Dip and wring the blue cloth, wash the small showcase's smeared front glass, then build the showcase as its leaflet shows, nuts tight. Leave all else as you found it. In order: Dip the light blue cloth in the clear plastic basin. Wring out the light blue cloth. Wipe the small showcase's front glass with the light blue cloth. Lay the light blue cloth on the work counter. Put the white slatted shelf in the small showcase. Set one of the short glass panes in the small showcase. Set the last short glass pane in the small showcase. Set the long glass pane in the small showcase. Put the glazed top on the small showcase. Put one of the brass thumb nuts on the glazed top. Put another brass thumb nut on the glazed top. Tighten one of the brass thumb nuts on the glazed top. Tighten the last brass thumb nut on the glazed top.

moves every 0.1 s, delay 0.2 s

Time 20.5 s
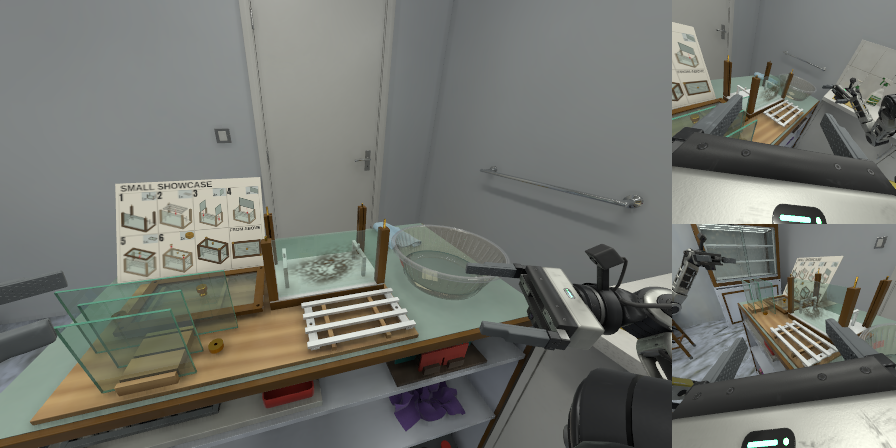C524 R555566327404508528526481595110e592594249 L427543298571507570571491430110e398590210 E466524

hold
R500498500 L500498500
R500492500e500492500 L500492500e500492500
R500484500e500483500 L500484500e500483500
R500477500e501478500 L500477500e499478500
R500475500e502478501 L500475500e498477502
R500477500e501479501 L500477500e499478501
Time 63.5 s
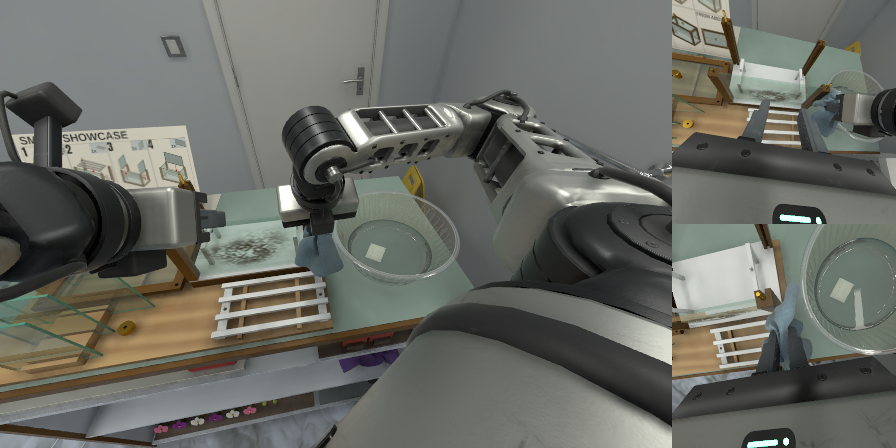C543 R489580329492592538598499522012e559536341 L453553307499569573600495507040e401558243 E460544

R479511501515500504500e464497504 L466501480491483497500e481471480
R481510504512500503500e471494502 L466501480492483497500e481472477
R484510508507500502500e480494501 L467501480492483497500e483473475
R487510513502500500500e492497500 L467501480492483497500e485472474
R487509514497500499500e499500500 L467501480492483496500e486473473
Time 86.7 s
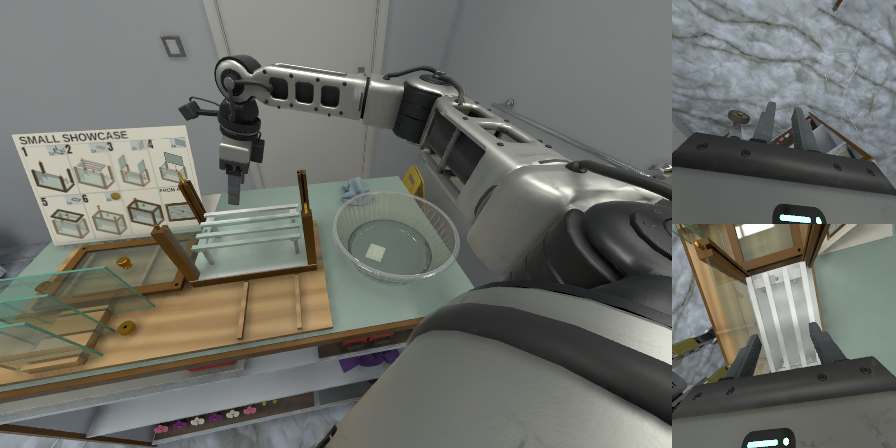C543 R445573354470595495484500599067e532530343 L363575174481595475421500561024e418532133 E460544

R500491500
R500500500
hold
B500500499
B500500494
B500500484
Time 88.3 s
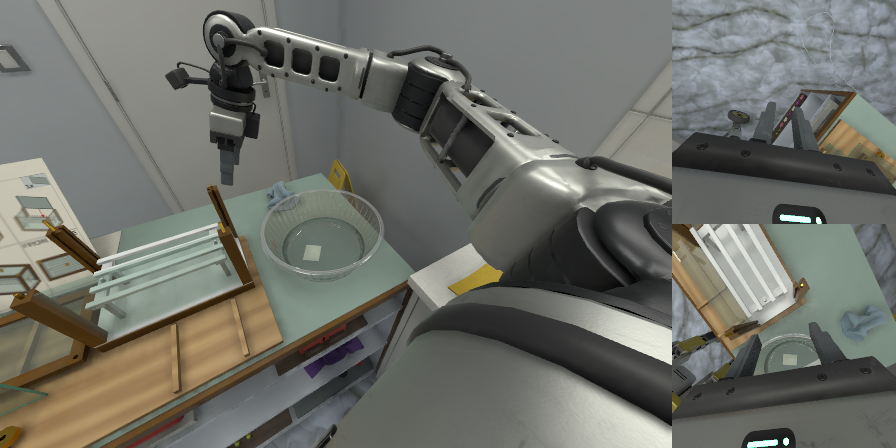C543 R446563354470595495484500599067e528525343 L362575175481595475421500561024e421532130 E460544

B500500428
B500500434
B500500442
B500500451
R499500499 B500500461
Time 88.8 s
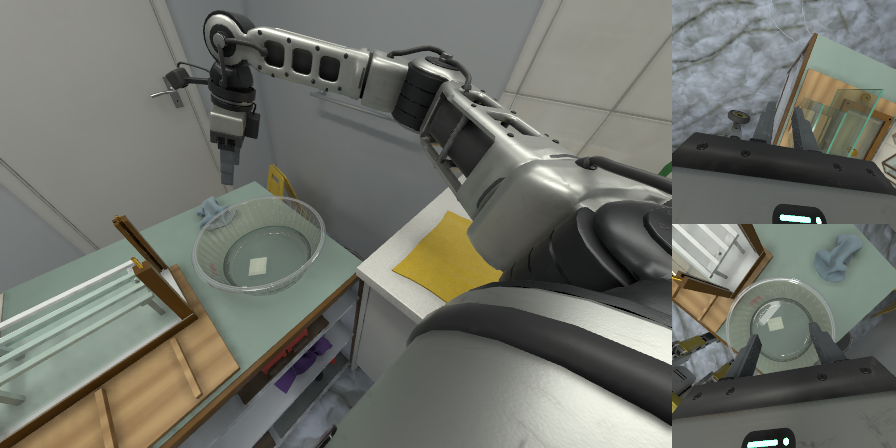C543 R446563354470595495484500599067e529526343 L363575175481595475421500561024e420532131 E460544

B500500472
L500500499 B500500484
R498500499 L500500498
hold
hold
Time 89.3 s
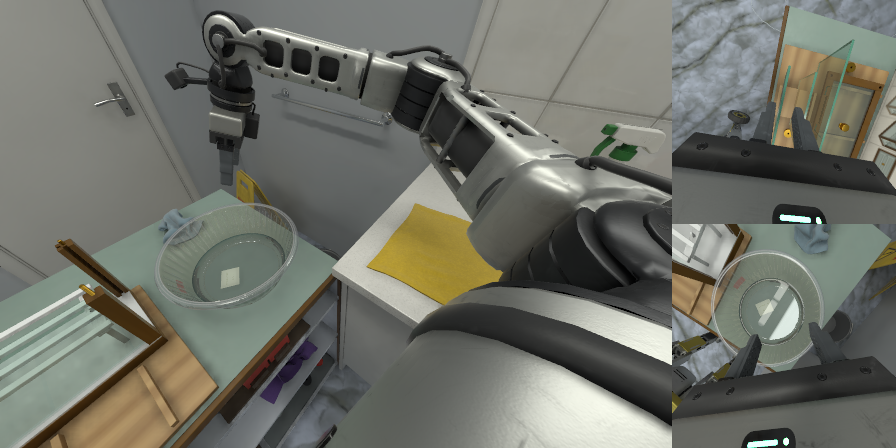C543 R445563354470595495484500599067e531526343 L363575174481595475421500561024e418532132 E460544

R501500501
hold
hold
hold
E504500
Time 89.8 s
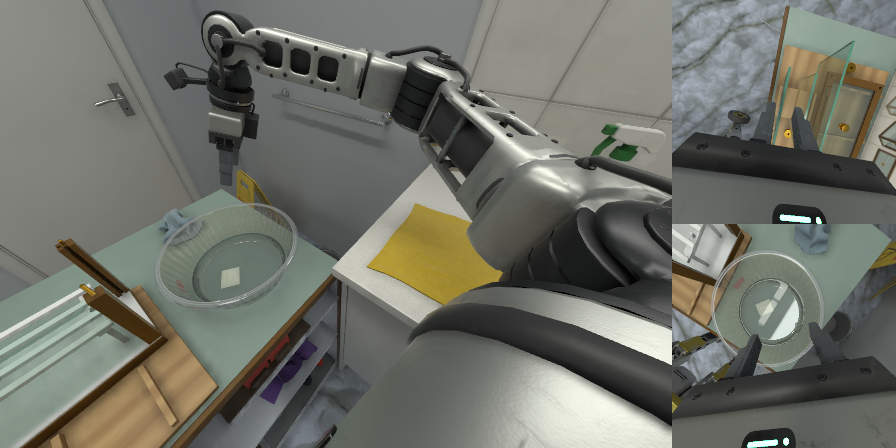C543 R445563354470595495484500599067e531525343 L363575174481595475421500561024e418532133 E460544

E520499
E546498
E577496
E607494
E632493
E650492
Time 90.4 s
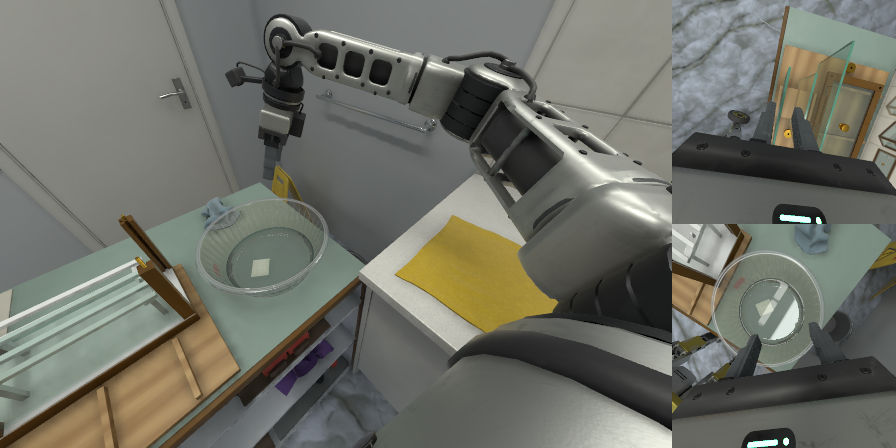C543 R472564362469595502505500600067e554526333 L354575204477595480436500576024e399533152 E472543

E659491
E659491
E650491
E633492
E609494
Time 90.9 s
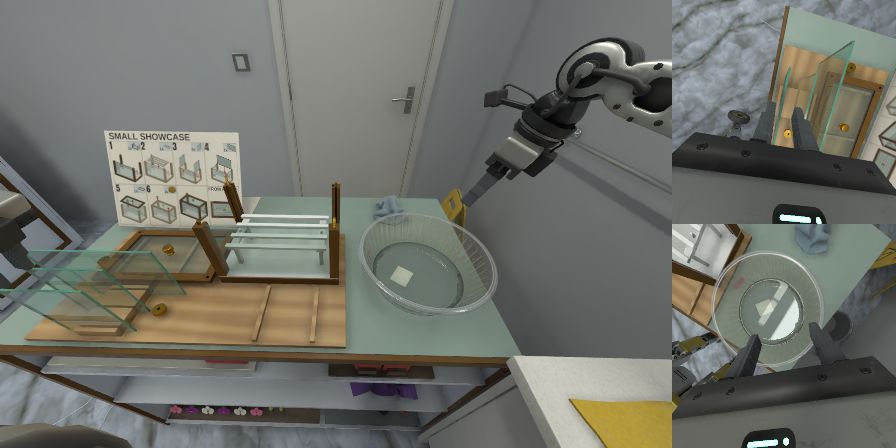C540 R576564341480595523576500565067e611527261 L379576317469595503511500599024e373533248 E519540

E578496
E545497
hold
hold
hold
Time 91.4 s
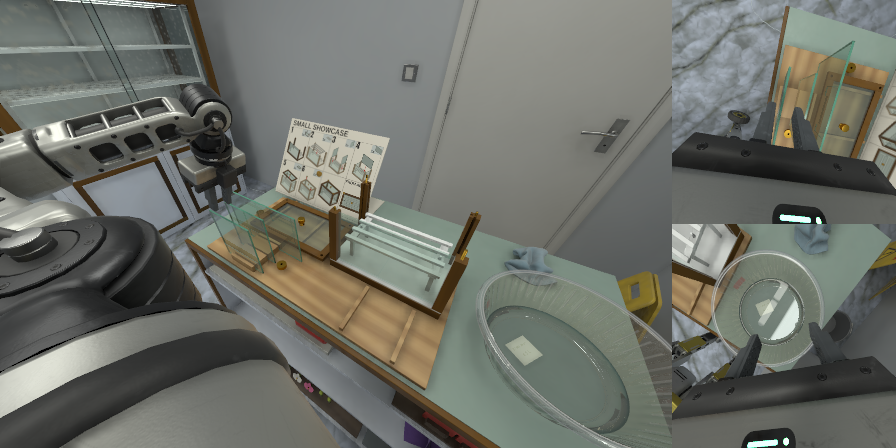C539 R618565292493595530598500522067e612527205 L434577363474595517556500583024e396534305 E547539

hold
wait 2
L500514500
L500527501
L499531501
L500527501
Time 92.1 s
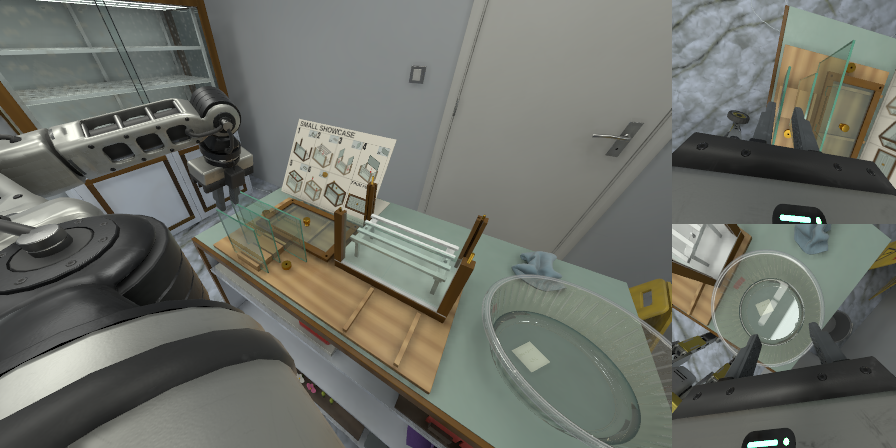C538 R619565290494595530598500520067e612527204 L436579364475595517557500582024e396534306 E547539

L501525500
L501523500
L500515500
hold
hold
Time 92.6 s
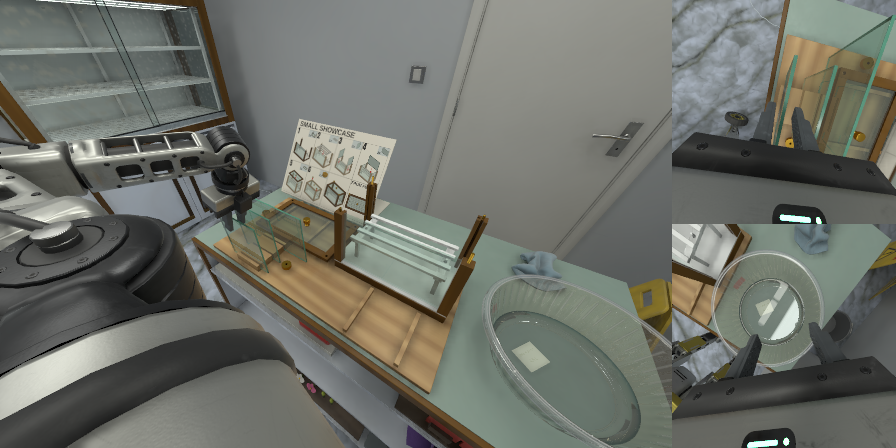C538 R619565290494595530598500520067e612527204 L436594364474595517557501582024e397533307 E547539

L500499500500500500476
hold
hold
hold
hold
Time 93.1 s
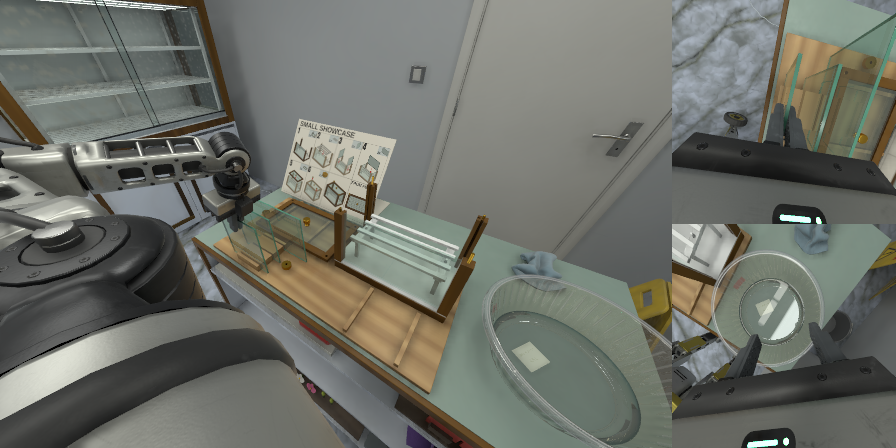C538 R619565290494595530598500520067e612527204 L436595365475595518557500582004e397533307 E547539

L499500499499500500500
hold
hold
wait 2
L500486499e500504500
L502474498e500503499
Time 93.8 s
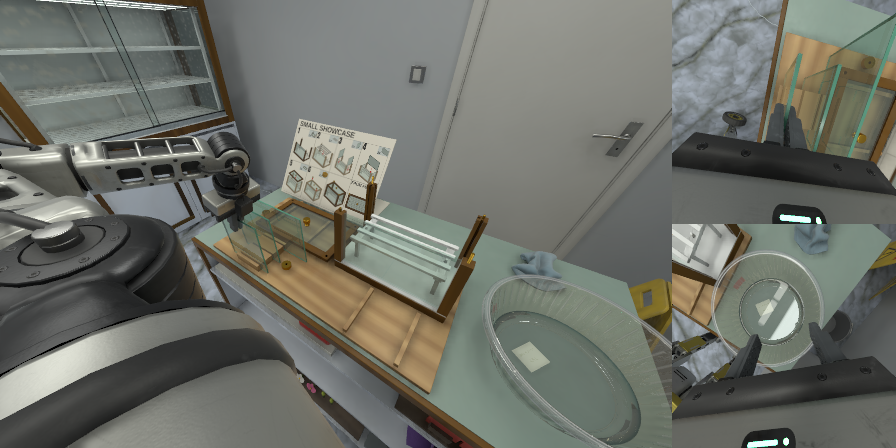C538 R619565290494595530598500520067e612527204 L436595365475595518557499582004e397533306 E547539

L511474490e501502502
L523481482e504501507
L534487476e507502514
L541492472
L543495469
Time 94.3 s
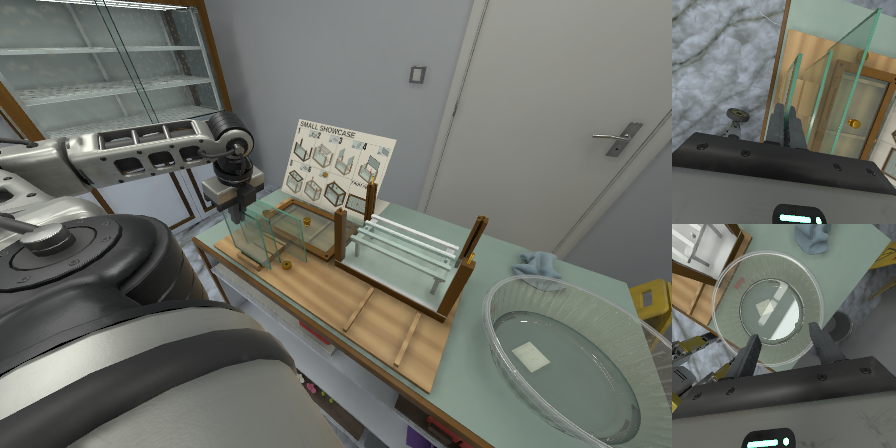C538 R619565290494595530598500520067e612527204 L442585359475595517557500582004e397534307 E547539

L542495468
L542494469
L542494470500501500500
L541493473500503500500
L539492476499506499500
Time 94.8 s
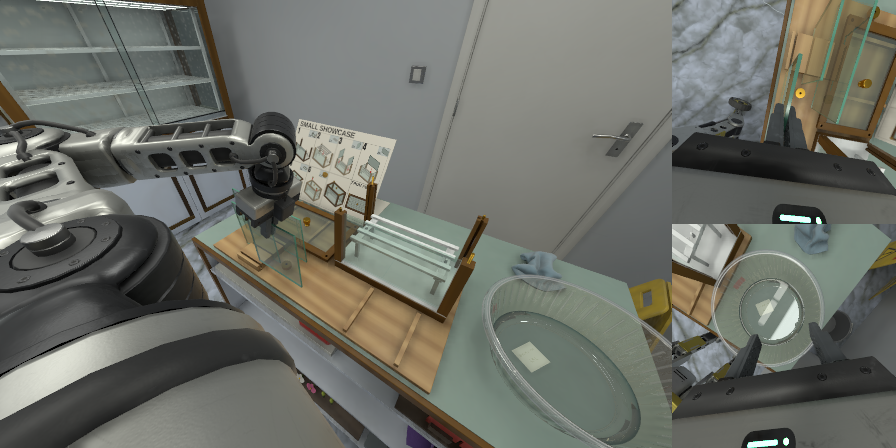C538 R619565290494595530598500520067e612527204 L465582343474595518557500582004e406534321 E547539

L536489480499509499500
L534487483499512500500
L533486486500514500500
L532485488500516499500e534492517
L530484490499517499500e531488513
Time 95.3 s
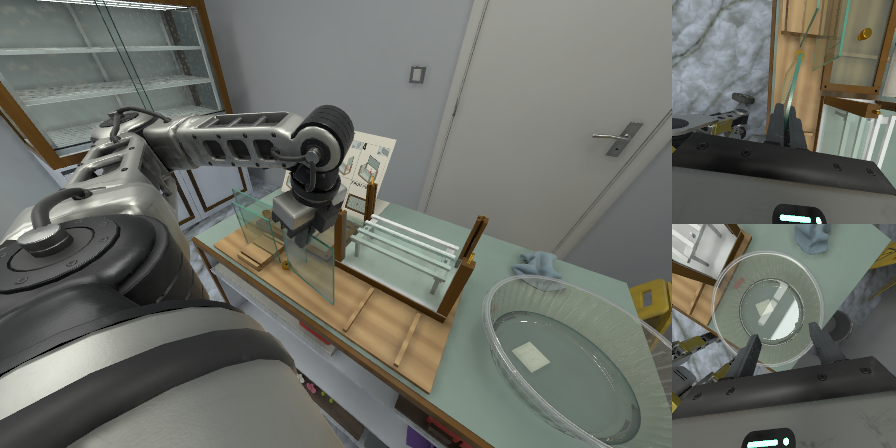C538 R619565290494595530598500520067e612527204 L485576331477595521570501572004e426533337 E547539

L530484490499518500500e531483511
L530484491499518500500e529480508
L530483491500518500500e527475505
L529483491500518499500e525473501
L529482491499518499500e522473499
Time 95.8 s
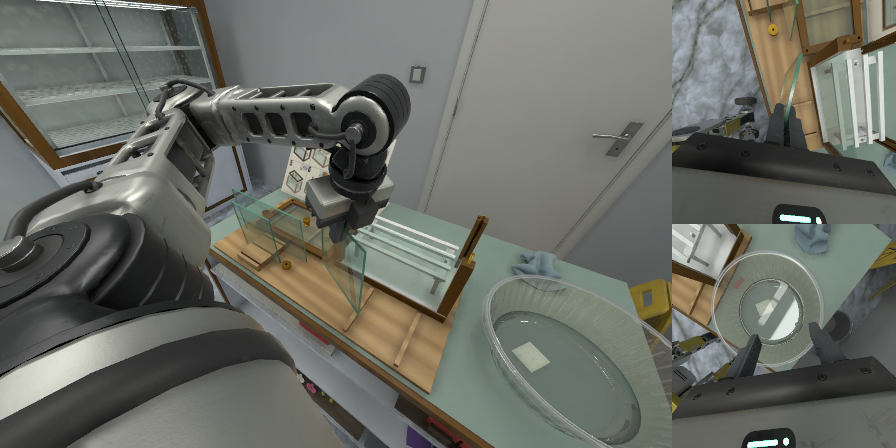C538 R619565290494595530598500520067e612527204 L501568326486596526589501546004e444526344 E547539

L529480491499518500500e523471496
L529479492500518500500e523474495
L529478493500518499500e521482496
L528477494499518499500e520487496
L528475494499518499500e518486495
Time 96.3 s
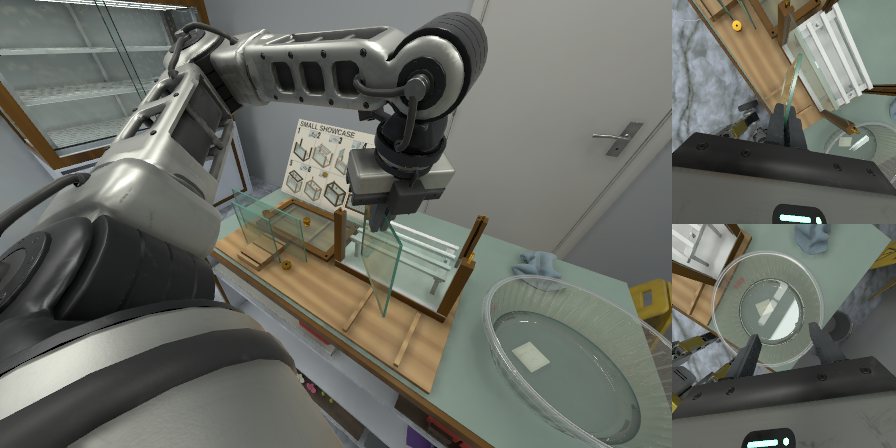C538 R619565290494595530598500520067e612527204 L517558322495596528599501513004e457511344 E547539

L528474494500518500500e516480492
L528473495500518500500e516480491
L529475497500517499500e516486493
L530478502499516499500
L532482507500515499500
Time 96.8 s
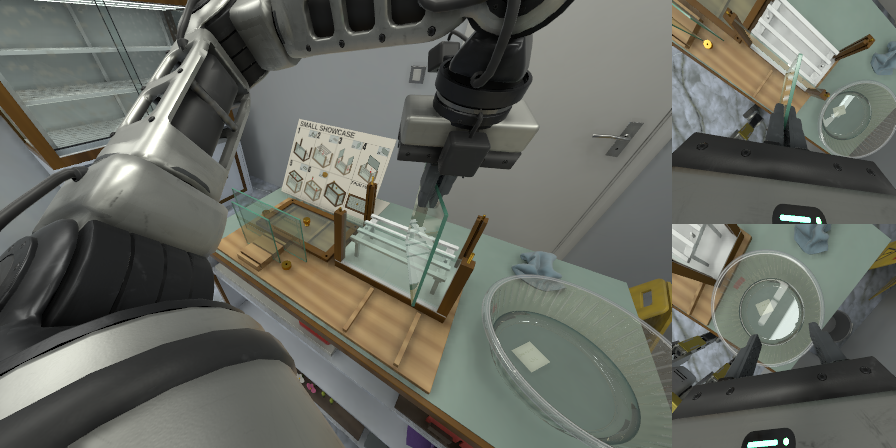C538 R619565290494595530598500520067e612527204 L532544319505596527598501479004e467502340 E547539

L536488514500513500500
L539492521500511500500
L541496527500510500500
L542499531500509499500
L542500532500509499500
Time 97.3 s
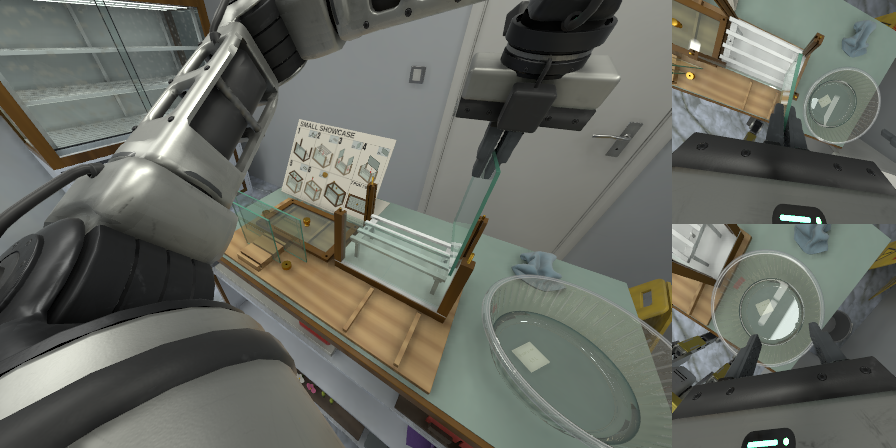C538 R619565290494595530598500520067e612527204 L551537326511596524590501456004e478501338 E547539

L540501531500508499500
L530507523500506499500
L519512514501504499500
L508509507
L502502502500500500500
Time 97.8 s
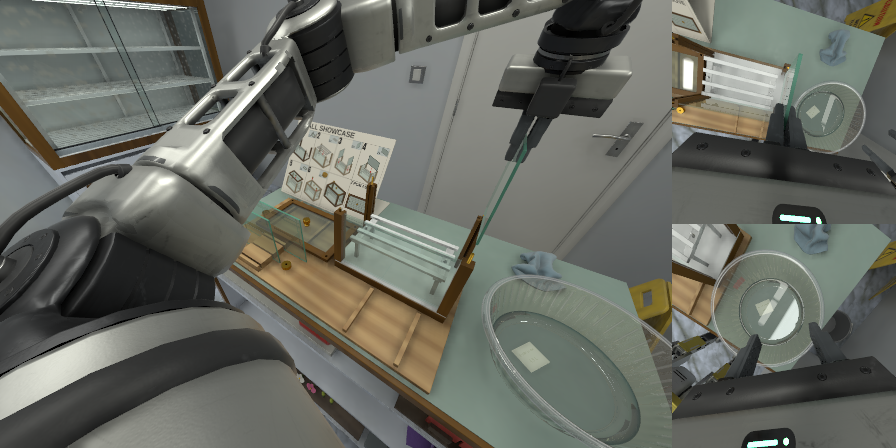C538 R619565290494595530598500520067e612527204 L570539340515597521582500443004e492504335 E547539

hold
hold
hold
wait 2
L500502499
L500505499
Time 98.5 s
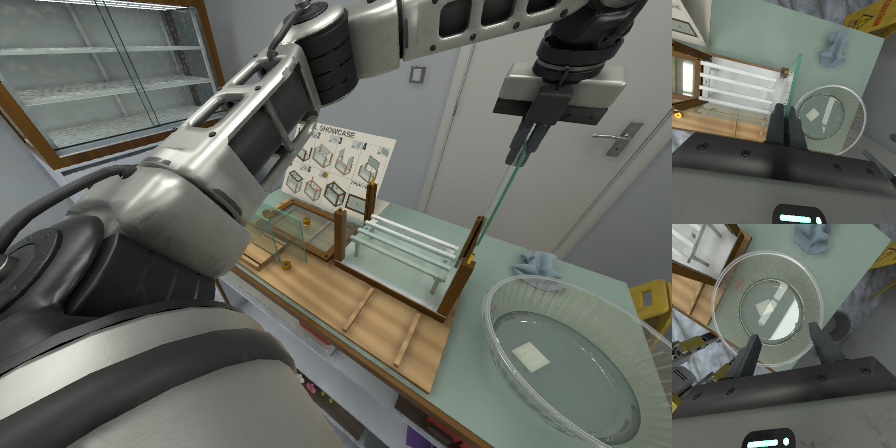C538 R619565290494595530598500520067e612527204 L572541341515596522582500443004e494506335 E547539

L500508500
L499510500
L499512500
L500511500
L500507500
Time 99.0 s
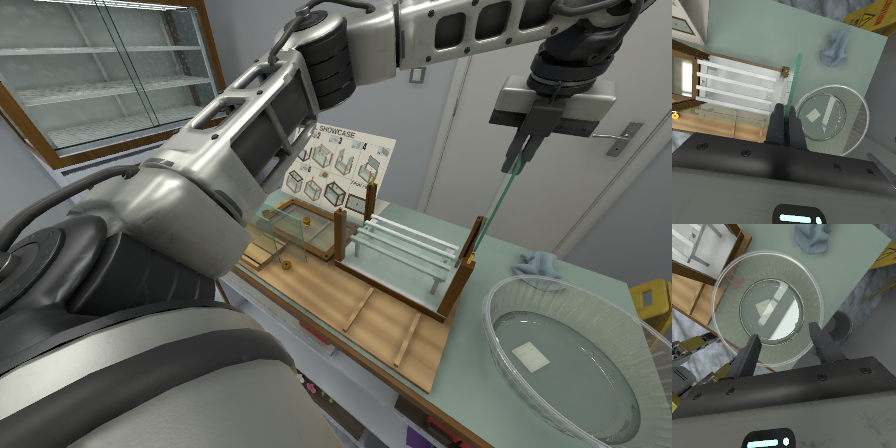C538 R619565290494595530598500520067e612527204 L572545341515596522582500443004e493507336 E547539

hold
hold
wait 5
L500500499
L500502499
L500504499
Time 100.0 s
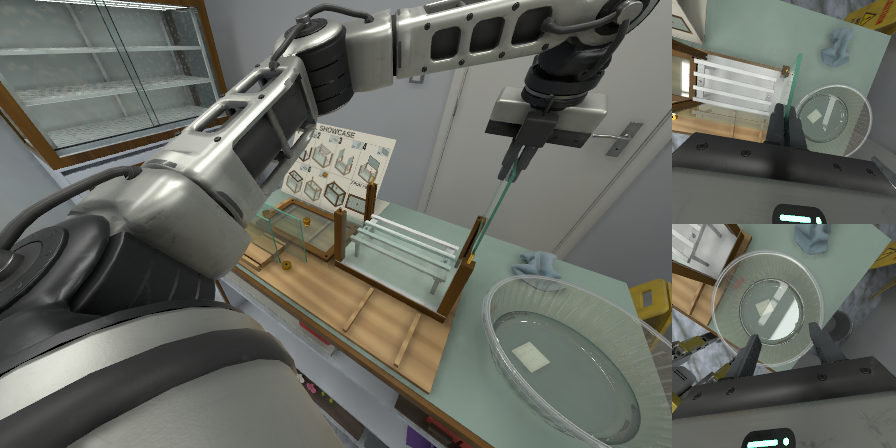C538 R619565290494595530598500520067e612527204 L572547341515596522582500443004e493509336 E547539

L500503501
L501501502
L500501500501500499500
L499502497502500498500
L498503497503500498500
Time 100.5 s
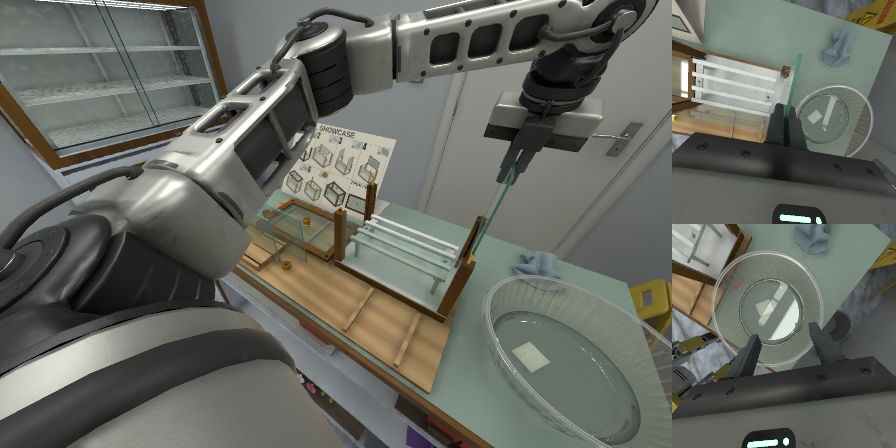C538 R619565290494595530598500520067e612527204 L572549341515596522582500443004e493509337 E547539

L498504497
L498506498501500499500e496499501
L499507499
L499504499
hold
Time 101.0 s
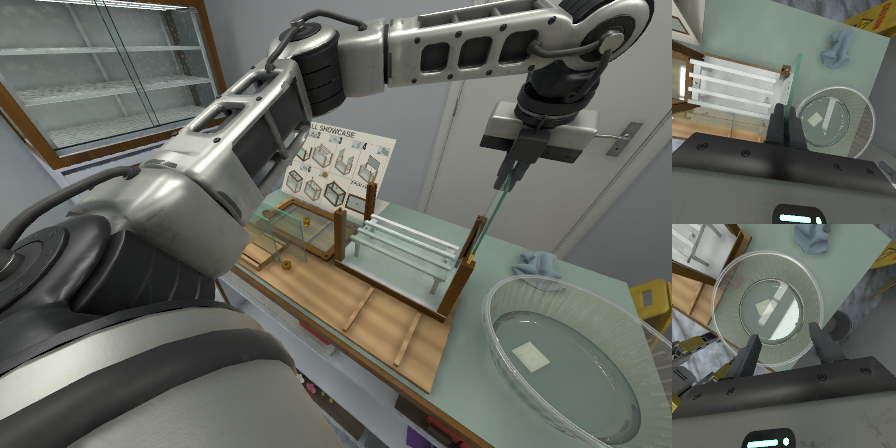C538 R619565290494595530598500520067e612527204 L571552340518595525582499443004e491509338 E547539

hold
hold
L500516500
L500534500
L500543500
L500542500
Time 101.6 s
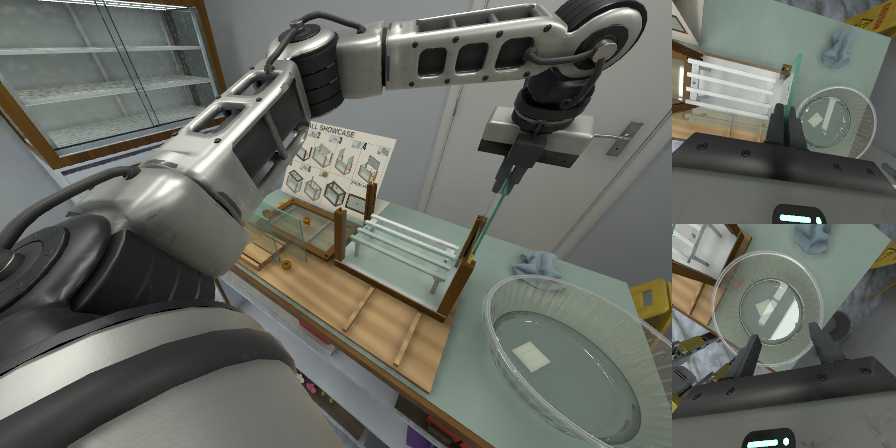C538 R619565290494595530598500520067e612527204 L571555340518595525582499443004e490511338 E547539

L500541499
L500540499
L500538500
L499533500
L499522499
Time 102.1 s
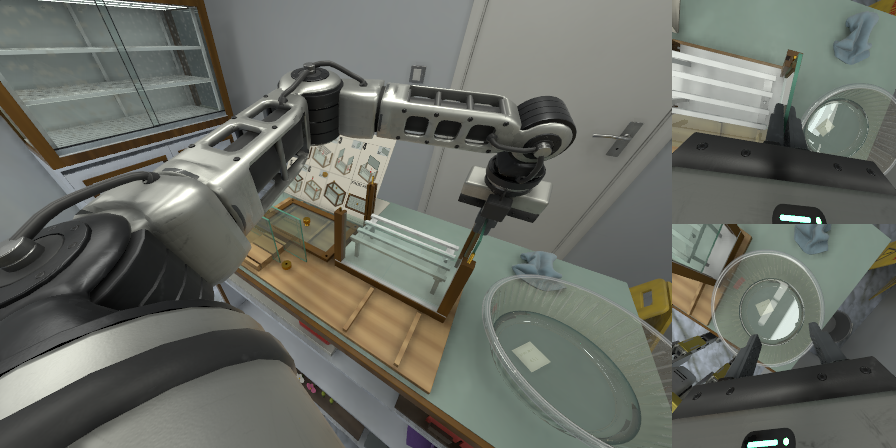C538 R619565290494595530598500520067e612527204 L571578340518595525582499443004e491521341 E547539

L500511499
L500504500
L500501500
hold
hold
